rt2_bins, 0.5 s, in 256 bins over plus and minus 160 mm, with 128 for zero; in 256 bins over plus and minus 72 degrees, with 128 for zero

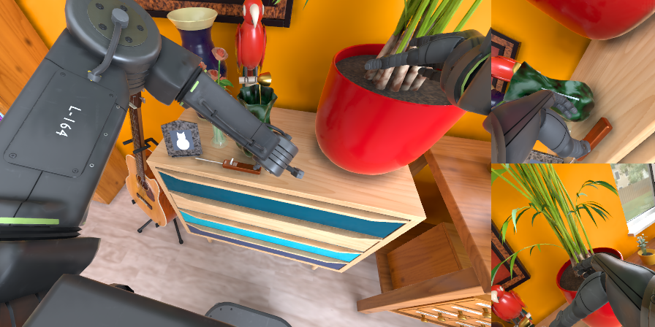R 486 -119 1249, 66 64 -38, 71 -70 6, 81, tips 13 -10 103, 18 89 104, 3 90 105, -11 90 102, -24 88 86. L 523 81 929, 12 35 -93, -99 -3 -14, 48, tips 13 -9 104, 20 -69 106, 5 -70 105, -8 -34 56, -18 -33 50. Camera 129 18 1372, 63 16 -76, 24 -97 0

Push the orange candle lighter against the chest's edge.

0 128 128 128 128 128 128 0 128 128 128 128 128 128 128 128 128 128 128 128 128 128 128 134 128 116 129 128 127 103 128 128 128 128 128 128 128 128 128 128 128 128 128 128 128
